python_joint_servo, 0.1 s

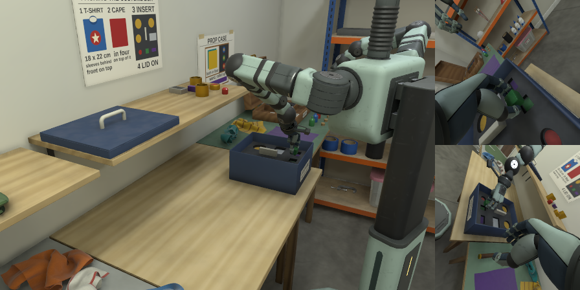R joints 160 64 10 118 32 -33 -108, 400 -280 282, 0 0 -100, 31 95 0, 35, tips 12 15 104, 17 63 106, 3 63 105, -11 64 102. L joints 100 14 52 119 20 24 -68, 360 -49 137, 0 0 -100, -38 92 0, 23, tips 13 -20 104, 20 -56 105, 5 -56 105, -8 -36 47. Torso joints 839. Base. Camera -429 994 693, 72 -58 -39, -63 -78 0
right.servo_j([2.793, 1.122, 0.179, 2.064, 0.554, -0.571, -1.893])
right.gripper.move(0.035)
right.move_thumb(0.012, 0.015, 0.104)
right.move_index(0.017, 0.063, 0.106)
right.move_middle(0.003, 0.063, 0.105)
right.move_ring(-0.011, 0.064, 0.102)
left.servo_j([1.751, 0.250, 0.907, 2.073, 0.343, 0.421, -1.192])
left.gripper.move(0.023)
left.move_thumb(0.013, -0.020, 0.104)
left.move_index(0.020, -0.056, 0.105)
left.move_middle(0.005, -0.056, 0.105)
left.move_ring(-0.008, -0.036, 0.047)
torso.move(0.839)
base.move(0.000, 0.000, 0.000)

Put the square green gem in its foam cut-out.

right.move_index(0.017, 0.064, 0.106)
left.servo_j([1.724, 0.252, 0.898, 2.059, 0.327, 0.430, -1.219])
left.gripper.move(0.009)
left.move_thumb(0.014, -0.032, 0.101)
left.move_index(0.019, -0.049, 0.103)
left.move_middle(0.005, -0.049, 0.102)
